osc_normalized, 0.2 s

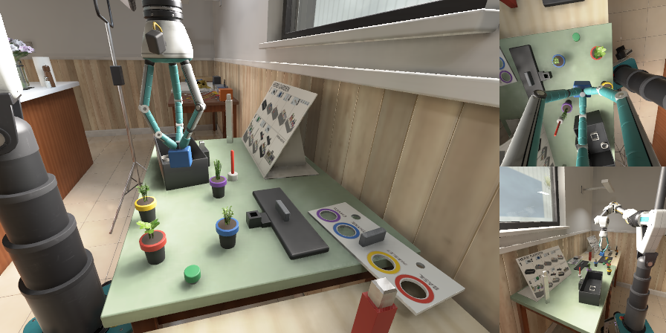R 289 -255 208, 0 0 -100, -52 85 0, 6, tips 0 -10 199, 8 5 199, -8 5 199. Base. Camera 140 -704 362, 53 74 -41, 82 -58 1

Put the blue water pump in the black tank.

[0.028, 0.048, -0.009, -0.002, 0.006, 0.088, 0.76, 0.000, 0.000, 0.000, 0.000, 0.000, 0.000, 0.000, 0.000, 0.000, 0.000, 0.000, 0.000]
